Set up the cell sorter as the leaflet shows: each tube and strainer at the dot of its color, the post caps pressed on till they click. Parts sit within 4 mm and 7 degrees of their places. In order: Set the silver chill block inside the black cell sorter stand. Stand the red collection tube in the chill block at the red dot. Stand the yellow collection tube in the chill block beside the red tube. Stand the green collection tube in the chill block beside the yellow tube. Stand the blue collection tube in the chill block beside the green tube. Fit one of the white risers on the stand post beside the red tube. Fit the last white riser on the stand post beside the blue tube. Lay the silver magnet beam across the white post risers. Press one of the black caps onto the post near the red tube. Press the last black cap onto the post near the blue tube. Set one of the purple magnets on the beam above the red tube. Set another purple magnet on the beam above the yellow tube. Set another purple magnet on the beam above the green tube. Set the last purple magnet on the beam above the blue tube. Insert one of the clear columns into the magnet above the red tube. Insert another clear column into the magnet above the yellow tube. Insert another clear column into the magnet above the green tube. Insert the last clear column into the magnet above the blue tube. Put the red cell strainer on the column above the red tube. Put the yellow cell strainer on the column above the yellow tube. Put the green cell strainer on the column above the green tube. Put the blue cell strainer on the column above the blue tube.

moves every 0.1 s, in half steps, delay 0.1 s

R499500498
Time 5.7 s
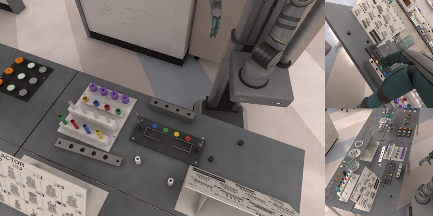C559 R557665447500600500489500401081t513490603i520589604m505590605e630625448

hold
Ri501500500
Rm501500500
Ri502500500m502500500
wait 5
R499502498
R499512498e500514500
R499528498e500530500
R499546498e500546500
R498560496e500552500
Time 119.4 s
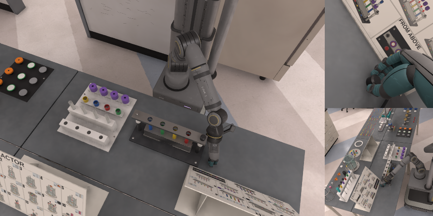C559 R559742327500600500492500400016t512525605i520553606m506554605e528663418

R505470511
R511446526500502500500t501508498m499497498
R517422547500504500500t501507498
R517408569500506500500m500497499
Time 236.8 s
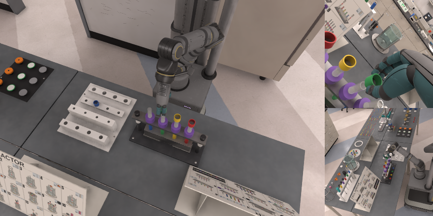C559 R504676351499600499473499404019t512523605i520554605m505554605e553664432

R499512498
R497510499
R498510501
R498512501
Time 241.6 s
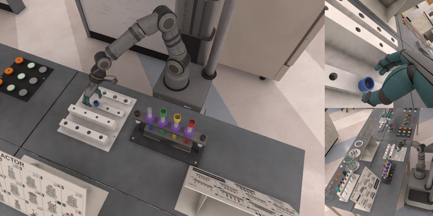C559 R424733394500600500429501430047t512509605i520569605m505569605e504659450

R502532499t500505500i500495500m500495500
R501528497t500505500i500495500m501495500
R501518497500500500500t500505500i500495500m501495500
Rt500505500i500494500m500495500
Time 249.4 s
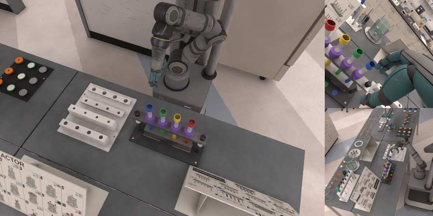C559 R500664377501600498465499406055t512506605i520573606m506572605e557665438

hold
hold
hold
hold
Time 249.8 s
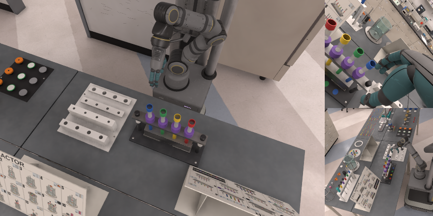C559 R500664377501600499465499406055t512506605i520573606m506572605e557665438

hold
hold
hold
hold
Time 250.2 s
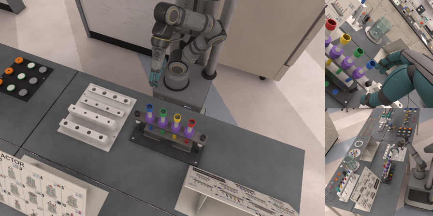C559 R500664377501600499465499406055t512506605i520573606m506572605e557665438

done
